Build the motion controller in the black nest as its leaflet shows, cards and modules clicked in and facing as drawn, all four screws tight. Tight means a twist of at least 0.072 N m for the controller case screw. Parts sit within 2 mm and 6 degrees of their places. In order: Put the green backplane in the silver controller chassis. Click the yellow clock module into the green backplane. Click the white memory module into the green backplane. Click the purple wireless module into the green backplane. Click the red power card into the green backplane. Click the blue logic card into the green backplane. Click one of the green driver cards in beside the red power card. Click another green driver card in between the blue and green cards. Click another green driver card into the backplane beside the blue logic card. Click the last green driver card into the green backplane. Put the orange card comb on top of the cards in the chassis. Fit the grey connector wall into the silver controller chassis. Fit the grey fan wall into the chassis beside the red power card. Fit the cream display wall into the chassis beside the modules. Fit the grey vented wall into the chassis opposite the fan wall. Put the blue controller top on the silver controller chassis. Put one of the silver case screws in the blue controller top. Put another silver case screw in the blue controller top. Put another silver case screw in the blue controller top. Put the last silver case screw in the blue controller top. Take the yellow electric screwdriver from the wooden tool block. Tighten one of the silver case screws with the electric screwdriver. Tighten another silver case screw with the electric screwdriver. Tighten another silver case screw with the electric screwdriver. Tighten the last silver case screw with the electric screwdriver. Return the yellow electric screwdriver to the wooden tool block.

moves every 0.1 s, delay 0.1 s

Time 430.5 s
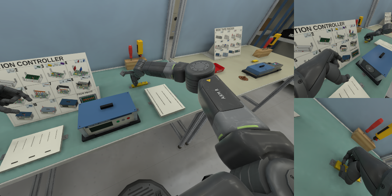C545 R480621408498600505461495592000t517536606i519555608m507544566r490542559l478540554e551555335 L378583322564577503505500400030t515485624i515422626m506456574r490460566l478462559e367553221

R501493499
hold
hold
hold
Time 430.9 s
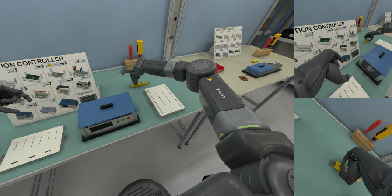C545 R480619408498600505461495592000t517536606i519555608m507544566r490542559l478540554e551554335 L378583322564577503505500400030t515485624i515422626m506456574r490460566l478462559e367553221

R501489499
R500478497
R496466489e504479499
R492461479
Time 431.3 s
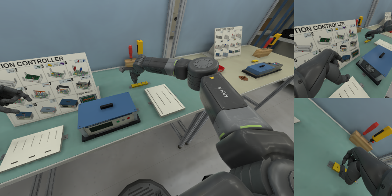C545 R479612406498600505461495592000t517536606i519555608m507544566r490542559l478540554e552550335 L378583322564577503505500400030t515485624i515422626m506456574r490460566l478462559e367553221

R485464465
R479475454499500499500
R476484448
R475487447499500499500e492483497
